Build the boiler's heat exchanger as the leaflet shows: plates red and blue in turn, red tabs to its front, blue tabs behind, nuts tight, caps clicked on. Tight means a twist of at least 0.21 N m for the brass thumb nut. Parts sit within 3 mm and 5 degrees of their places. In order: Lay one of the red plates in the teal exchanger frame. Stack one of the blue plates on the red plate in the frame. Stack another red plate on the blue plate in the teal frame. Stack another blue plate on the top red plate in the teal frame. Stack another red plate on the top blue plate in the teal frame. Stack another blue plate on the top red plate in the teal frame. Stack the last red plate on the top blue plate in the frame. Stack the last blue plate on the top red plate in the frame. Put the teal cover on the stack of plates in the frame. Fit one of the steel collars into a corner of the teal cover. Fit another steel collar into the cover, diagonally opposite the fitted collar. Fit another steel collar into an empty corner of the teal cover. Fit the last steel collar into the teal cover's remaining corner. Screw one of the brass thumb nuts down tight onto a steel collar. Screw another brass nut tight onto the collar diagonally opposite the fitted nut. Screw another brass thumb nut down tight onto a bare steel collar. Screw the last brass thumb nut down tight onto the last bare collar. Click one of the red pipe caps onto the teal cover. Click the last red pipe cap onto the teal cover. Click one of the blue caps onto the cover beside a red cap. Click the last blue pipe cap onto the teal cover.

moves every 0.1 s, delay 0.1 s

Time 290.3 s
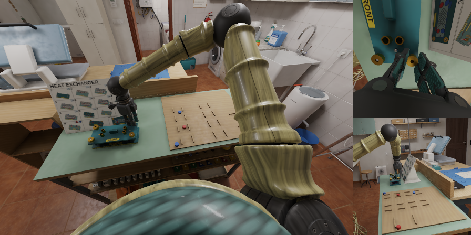C546 R437627370500600500523500597024e545515371 E481546

R499501499500554500500e486478486
R499501499500554500500e485479485
R499501499500555500500e483478483
R499501498501555500500e481476481
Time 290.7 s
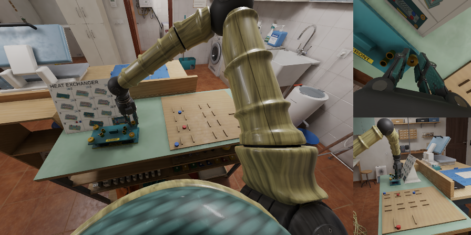C546 R437627370500600500587500549024e540505365 E481546

R499501498501554499500
R499501498500554499500e477476477
R499501498500554500500
R499501498500554500500e474478474
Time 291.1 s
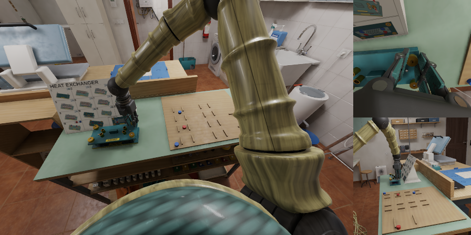C545 R437627370500600500595500468024e531495356 E481546

R499501498500554499500
R499502498500554499500e471481472
R499502497500554499500
R499502497500544499500e467484468
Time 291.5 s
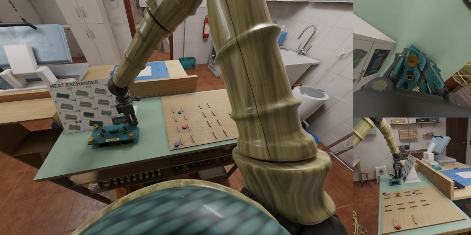C545 R437627371500600500541500409024e520485344 E481546

R499502497500529499510e468487469
R499502497500498500507
R499501498500466500500
R501500501499449500500
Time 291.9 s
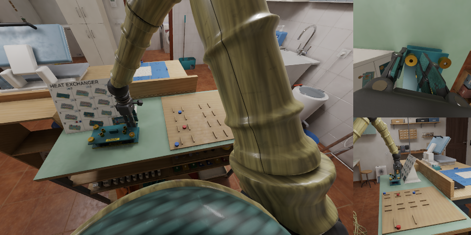C545 R437627370500600501504501400034e511480335 E481546

R500500500499445500500e529517531
R499499499500445500500e530519532
R499499500500446500500
R500500501500446500500e527522528
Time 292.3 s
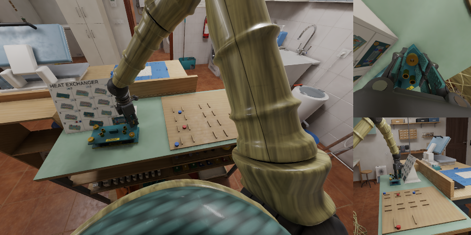C545 R437627370500600500574500433031e522487347 E481546

R500501500500446500500
R500500500499446500500e524525525
R500499500499446500500e523526525
R500500501500447500500
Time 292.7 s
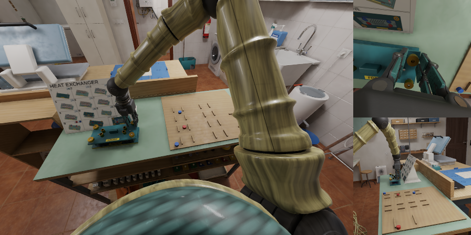C545 R437627370500600500600500510031e533497358 E481546

R500501500500447500500e517524519
R500500499499446500500
R500500500499446500500e516524516
R500500500500446500500e514524515
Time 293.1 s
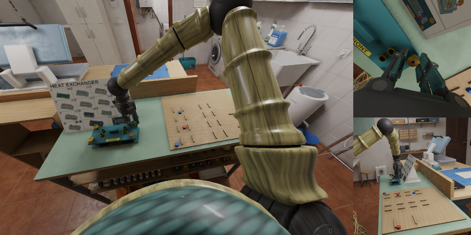C546 R437627370500600500561500580031e541507367 E481546

R500500500500446500500
R500500500500447500500e510520511
R499500500500448500500
R500500500500449500500e508520510
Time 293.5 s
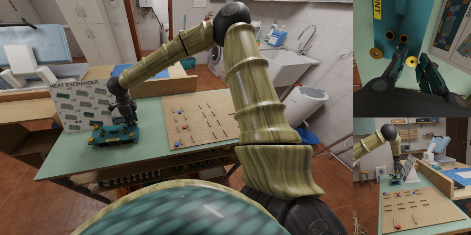C545 R437627370500600500483500599031e546517373 E481546

R500501499499449500500
R500501500499449500500e507518508
R500500500500448500500e506517507
R500500500500448500500e506518507
